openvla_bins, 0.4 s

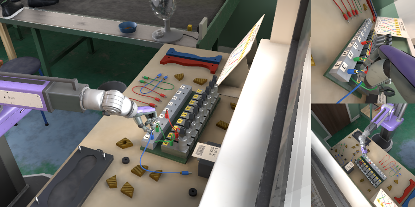R -21 103 1284, 40 84 37, 51 -54 67, 0, tips 15 41 121, 16 65 122, 6 36 79, -8 30 70, -17 31 61. Base. Camera 962, -4 -79 -61

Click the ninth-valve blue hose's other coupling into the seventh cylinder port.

123 73 85 128 128 128 26 128 118 128 128 129 128 128 128 133 128 128 132 128 129 132 128 128 128
